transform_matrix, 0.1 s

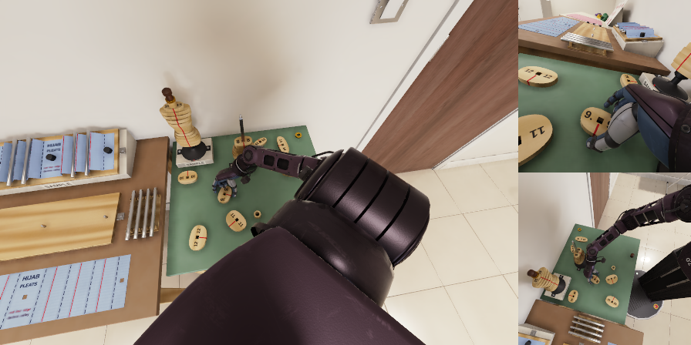R 395 -206 20, -20 38 -90, 89 46 0, 40, tips 12 3 105, 13 75 106, 5 36 62, -8 34 55, -18 32 50. Base. Head -49 61. Camera 93 -53 730, 32 -37 -87, -76 -65 0
matrix: -0.415 0.888 -0.200 0.395 0.803 0.460 0.378 -0.206 0.428 -0.004 -0.904 0.020; gripper: 0.040; thumb: 0.012 0.003 0.105; index: 0.013 0.075 0.106; middle: 0.005 0.036 0.062; ring: -0.008 0.034 0.055; little: -0.018 0.032 0.050
base: 0.000 0.000 0.000
head: -0.859 1.058

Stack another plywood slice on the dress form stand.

matrix: -0.413 0.889 -0.199 0.394 0.805 0.458 0.377 -0.206 0.426 -0.005 -0.905 0.014; gripper: 0.035; thumb: 0.012 0.006 0.105; index: 0.013 0.072 0.106; middle: 0.005 0.036 0.061; little: -0.017 0.033 0.049
head: -0.857 1.058
